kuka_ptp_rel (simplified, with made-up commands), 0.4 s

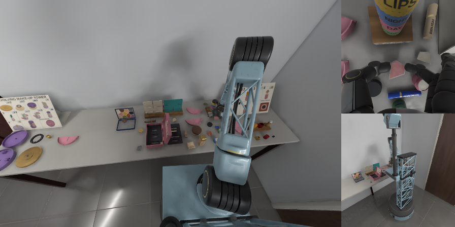R joints 15 46 -11 117 107 6 -34, 664 -269 831, 30 -15 -94, -7 -99 13, 32, tips 0 -30 157, 30 113 166, 0 26 160, -30 115 165. Torso joints 557. Base. Camera 16 199 1703, 63 -3 -78, -5 -100 0

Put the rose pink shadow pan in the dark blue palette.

PTP_REL {A1 -3.61, A2 -6.81, A3 7.17, A4 4.22, A5 4.52, A6 -10.46, A7 4.70}
GRIP(17.3)
SET_thumb({thumb_x 0.0, thumb_y 1.0, thumb_z 0.3})
SET_middle({middle_x 0.0, middle_y -0.9, middle_z -0.5})
SET_ring({ring_x 0.0, ring_y -2.7, ring_z 1.4})
